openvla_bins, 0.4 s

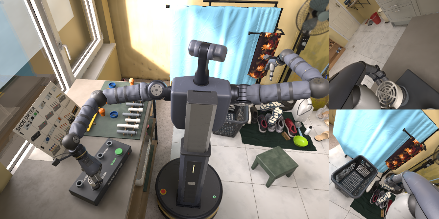R 682 -236 1451, 1 72 70, 11 -69 71, 96, tips 15 -12 123, 21 106 124, 4 106 125, -13 107 122, -28 104 102. L -345 337 1081, 2 72 70, -79 -42 45, 50, tips 15 -14 124, 24 -79 125, 7 -79 125, -10 -43 56, -22 -42 51. Base. Camera 1113, -1 -72 -70

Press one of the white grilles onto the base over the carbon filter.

128 128 128 128 128 128 255 128 128 128 128 128 128 128 128 128 128 128 128 128 128 128 129 140 130 128 128 128 93 128 128 128 128 128 128 128 128 128 128 128 128 128 128 128 128 128 128
